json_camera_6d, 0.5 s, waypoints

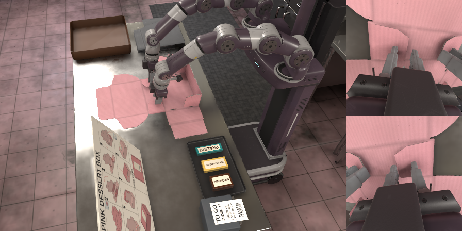R -105 -168 1540, -5 82 57, -26 -56 79, 30. L -75 -80 1464, -17 47 87, -20 -88 43, 30. Base. Camera 1086, 1 -65 -76
{"right": {"position": [-0.105, -0.168, 1.540], "rotation": [-0.966, 0.105, -0.238, -0.255, -0.558, 0.790], "gripper": 0.030}, "left": {"position": [-0.075, -0.080, 1.464], "rotation": [-0.965, 0.100, -0.242, -0.199, -0.879, 0.432], "gripper": 0.030}, "base": [0.000, 0.000, 0.000]}

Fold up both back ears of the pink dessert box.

{"right": {"position": [-0.111, -0.207, 1.532], "rotation": [-0.965, 0.104, -0.241, -0.251, -0.642, 0.725], "gripper": 0.030}, "left": {"position": [-0.069, -0.083, 1.424], "rotation": [-0.965, 0.103, -0.242, -0.218, -0.826, 0.520], "gripper": 0.030}, "base": [-0.001, 0.000, 0.000]}
